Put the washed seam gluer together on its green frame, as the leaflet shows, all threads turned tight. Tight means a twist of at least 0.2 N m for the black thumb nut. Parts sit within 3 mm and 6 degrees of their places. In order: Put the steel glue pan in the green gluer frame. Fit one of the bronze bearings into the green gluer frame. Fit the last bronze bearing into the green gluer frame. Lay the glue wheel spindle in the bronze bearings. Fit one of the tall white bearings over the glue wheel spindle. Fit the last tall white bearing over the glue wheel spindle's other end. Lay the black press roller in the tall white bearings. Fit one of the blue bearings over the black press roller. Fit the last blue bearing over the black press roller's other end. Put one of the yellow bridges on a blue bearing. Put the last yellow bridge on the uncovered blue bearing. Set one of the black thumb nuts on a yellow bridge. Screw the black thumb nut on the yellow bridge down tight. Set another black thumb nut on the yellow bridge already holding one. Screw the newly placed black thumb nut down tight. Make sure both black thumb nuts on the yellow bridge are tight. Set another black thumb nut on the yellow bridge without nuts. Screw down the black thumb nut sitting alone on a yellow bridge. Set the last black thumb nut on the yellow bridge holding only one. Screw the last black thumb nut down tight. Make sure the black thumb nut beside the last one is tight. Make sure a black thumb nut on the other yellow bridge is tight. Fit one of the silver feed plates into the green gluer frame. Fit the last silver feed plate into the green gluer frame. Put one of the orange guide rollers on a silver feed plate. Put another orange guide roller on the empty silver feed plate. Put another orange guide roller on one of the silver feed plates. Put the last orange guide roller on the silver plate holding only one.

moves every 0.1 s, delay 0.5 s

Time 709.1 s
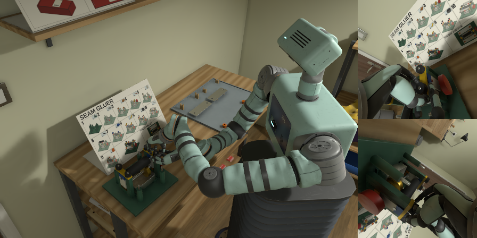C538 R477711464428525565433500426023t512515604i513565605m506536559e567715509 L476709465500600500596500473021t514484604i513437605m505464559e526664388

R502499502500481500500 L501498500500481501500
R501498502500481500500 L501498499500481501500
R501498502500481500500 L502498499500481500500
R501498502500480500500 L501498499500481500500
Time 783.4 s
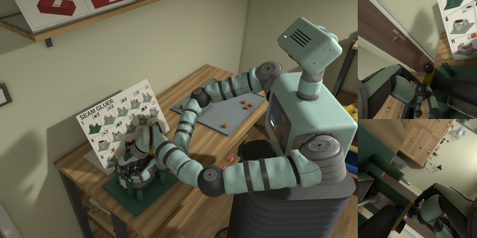C538 R452711437407524526473500404009t513524604i513555605m506537559e525673511 L451709437500600500598500521009t513476604i513446605m505464559e526663387

R501498500500514500500 L502498502500513500500
R499498501501514501500t506539479i506469483m500500498 L502498502500513500500t498465482m500499498
R499498501501514501500 L502498502501513500500
R499498502500511500500t506538480m500501498 L502498503501510500500
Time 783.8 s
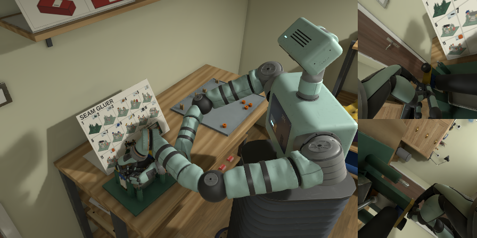C538 R451711436413524543456500410010t512522605i513553604m506537556e527677503 L451709437500600500600500502009t517476604i513446605m505464556e526663382

R499499503 L502498504500505500500
Lt497466483
hold
Ri505471485
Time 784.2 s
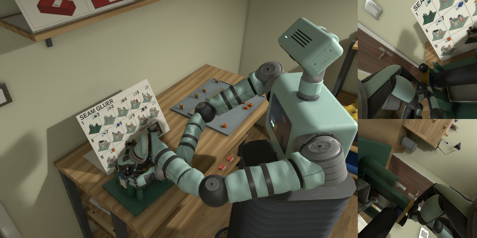C538 R452710436423524559439500421009t512523604i513553604m506537554e530681492 L451709436500600499599500483009t519476604i512446605m505463554e526663379

R500499503500500500500t504531486i504475489m500500501 L501499502500500500500
Rt503526489i503479492
Rt502519493i502483494m500500502 Lt497466483i508538477
Rt502514496i501487496m500499502
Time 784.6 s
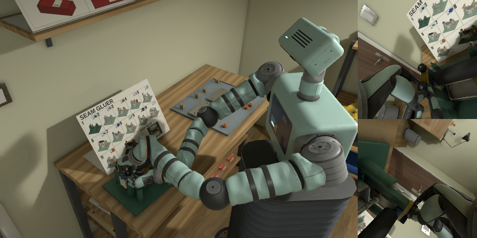C538 R452710435427524564434500425008t513524604i514552604m506538552e530681490 L451709436499600499597501477009t517476604i512446605m505462553e526663379

Rt501508498i501492498m500500501 Lt498478491i505525489
Rt500502500i501498500m500500499 Lt500496499i501505499
Rt500501500i501500500 Lt500501500i500499500
Rt500500499i501501500 Lt500501500i500499500
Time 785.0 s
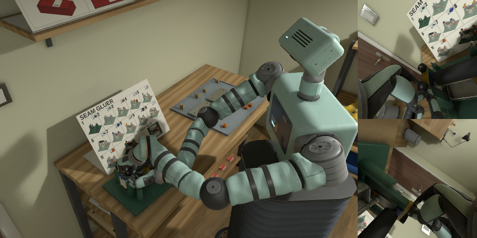C538 R453710435427524564434500425006t514527603i514553605m506538553e531681490 L451709436499600499597501477009t516475604i513446605m505462553e526663378

Rt500500499i501501500 Lt500501500i500499500
Rt500499500i500502500 Lt500502500i500499500
Rt500492500i500508500m500500502 Lt499506500i501494500m500500502
Rt500490501i499510500m500500505 Lt498507500i501494499m500500505
Rm500499506 Lt497505500i500497499
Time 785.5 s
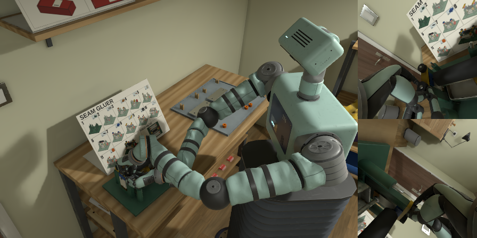C538 R453710435427524564434500425009t513524604i514555605m506537553e531681489 L451709436499600500597501477012t516478604i512443606m505462553e526663378

Rt499497500i499501500m499499506 Lt498501500m500500505
Rt499501500 L502495500m500501504
Rm500500503 L502488502500501500500t499499500m500501504
R501498500t500501500i500499500 L502479503m500500502
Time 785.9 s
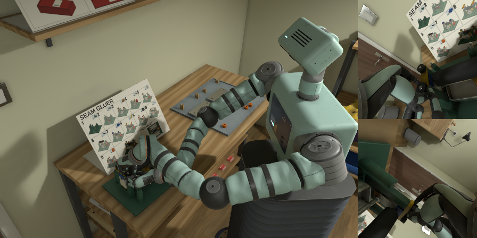C538 R452711436428524564434500425017t513519604i514560605m506537554e530681490 L450709436499600500597500477018t516482604i513439606m505463554e526663378

L502471502m500500501
L502464500
L502459498
L504459494500499499500
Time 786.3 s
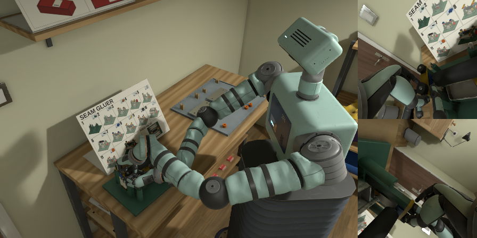C538 R452711436427524564434500425023t513515604i513564605m505536561e530681490 L451708436499600500597500477021t514484604i512438605m505463560e526662378

L507461486500498499500
L510466476500496500500
L514475464500494500500
L517484456500494500500
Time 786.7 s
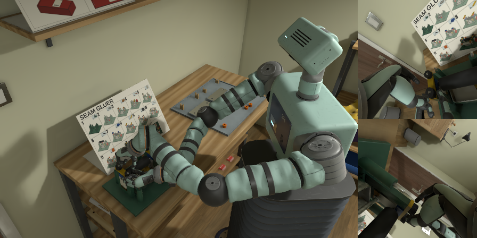C538 R452711436427524564434500425022t513515604i513563605m505536562e530681490 L451697437499600500597501476020t513484604i512438605m505464562e525658377

L518492452500493499500e514496459
L518496451500493499500e517496459
L519497452500493499500
L518497453500493499500
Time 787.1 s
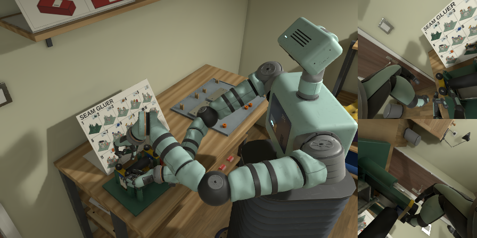C538 R452711436427524564434500425022t513515604i513563605m506536562e530681490 L454679429500600500598500480020t513484604i512438605m505464562e526650366

L516497456499493500500
L515497462499494499500
L513497469500495499500
L510497476500496500500
